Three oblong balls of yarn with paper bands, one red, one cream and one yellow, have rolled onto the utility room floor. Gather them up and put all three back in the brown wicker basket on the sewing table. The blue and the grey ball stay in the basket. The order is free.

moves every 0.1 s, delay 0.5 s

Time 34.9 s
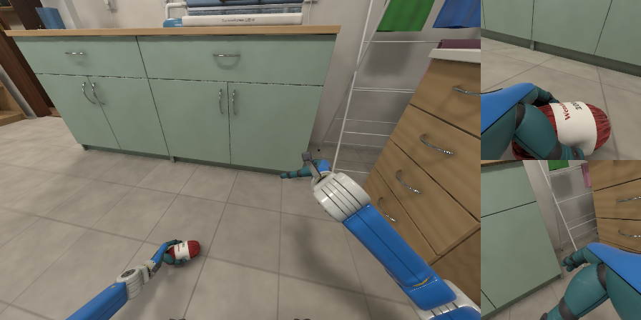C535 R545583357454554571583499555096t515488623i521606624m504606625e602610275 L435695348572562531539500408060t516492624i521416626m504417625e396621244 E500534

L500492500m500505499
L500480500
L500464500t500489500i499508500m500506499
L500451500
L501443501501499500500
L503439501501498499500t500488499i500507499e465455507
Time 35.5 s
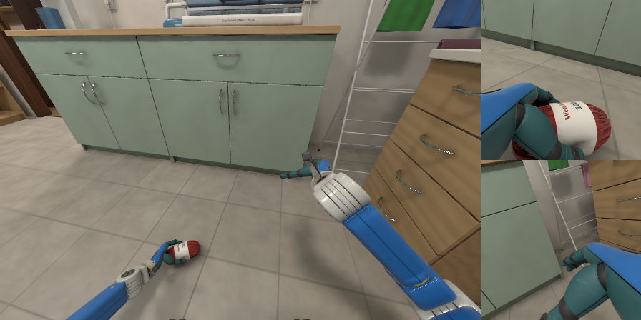C535 R545583357454553571583499555096t515488623i521606624m504606625e602610275 L434695348572562531539500408058t516491624i521417625m504418626e395620244 E500534

L506439501500496499500e470454509
L508438502501494499500e475456510
L511439502501492499500
L512440503501491498500m500506499
L513440504501490498500i500507500
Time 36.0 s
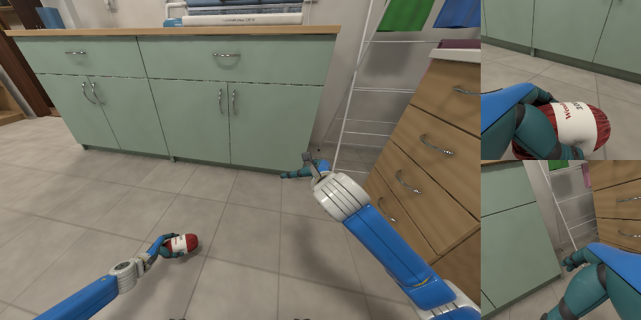C535 R545583357454553571583499555096t515488623i521606624m504606625e603610275 L434676348572562532540501408058t516491625i521418626m504418626e380605245 E500534

L514439505502489498500e493475512
L516441505502489498500
L516440505501488498500
L516441504501488498500
L516440504502487499500e504491523
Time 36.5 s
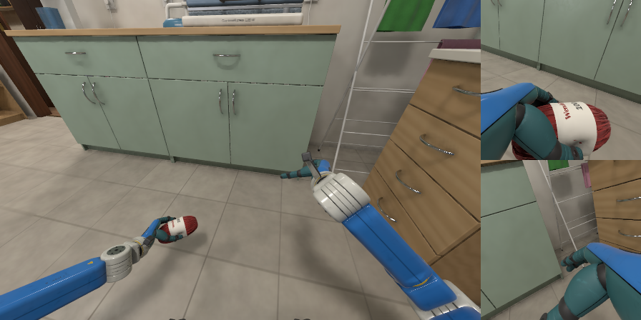C535 R545583357454554571583499555096t515488623i521606624m504606625e603610275 L439647350569560541551501414056t515490624i521418625m504419626e371587249 E500534

L517441505502488499500
L517440505502488498500
L516442505501488498500
L515445505501488498500e517499538
L513453504501490499500e518498536
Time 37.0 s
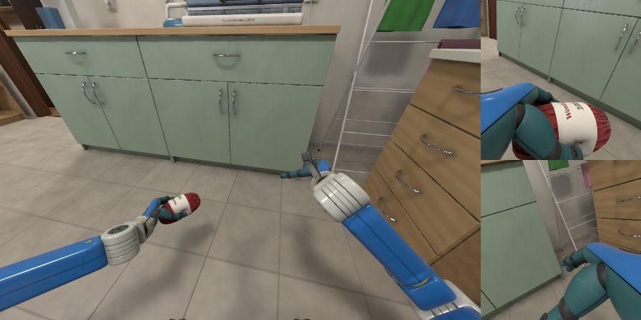C535 R545583357454553571584499555096t515488623i521606624m504606625e603610275 L446619353561557556567501426056t515490624i521418626m504419626e371580256 E500534

L510463503501492500500e516496530
L507475501501495500500e512498520
L503487501501497500500e505498510
hold
hold
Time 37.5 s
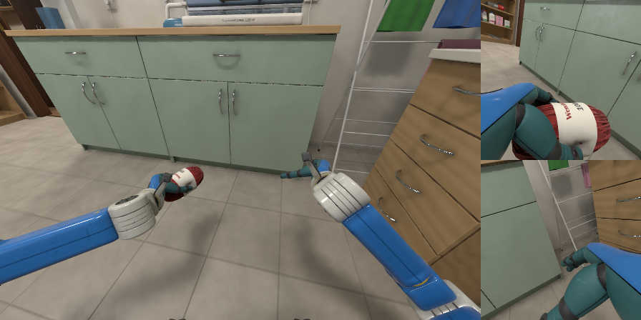C535 R545583357454554571584499555096t515488623i521606624m504606625e603610275 L453592356550554568581500441056t515490624i521418626m504419626e377579273 E500534

hold
hold
hold
hold
hold
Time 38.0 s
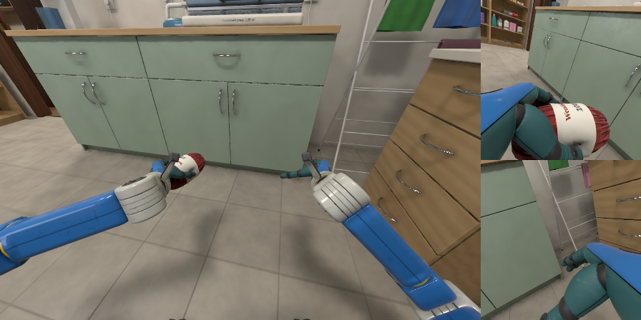C535 R545583357454554571583499555096t515488623i521606624m504606625e602610275 L455584357545553572584500446056t515490624i521418626m504419626e380578278 E500534

B499500499
B495505493
B487513481
B477523467
B468532454
B462540443
B458544436
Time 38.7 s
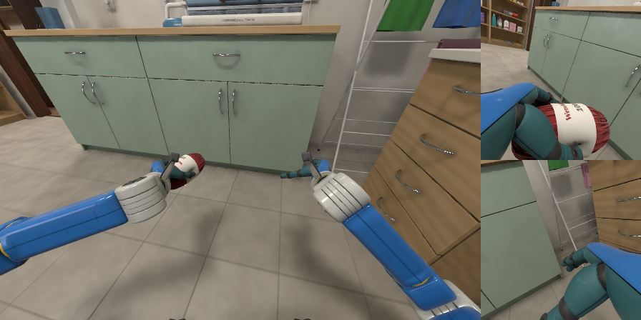C535 R545584356454553571583499555096t515488623i521606624m504606625e602610275 L454584356545553572584500446056t515490624i521418626m504419626e380578278 E500534

B456547432
B455547431
B457546434
B460541440
B465536448
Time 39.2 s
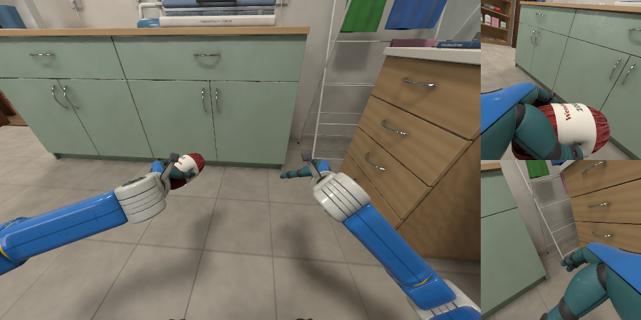C535 R545583356454554571583499555096t515488623i521606624m504606625e602610275 L454584356545553572584500446056t515490624i521418626m504419626e379578278 E500534

Lt501488499 B473527460
B482517474
B492507489
Li500508499 B494501494
B490499492
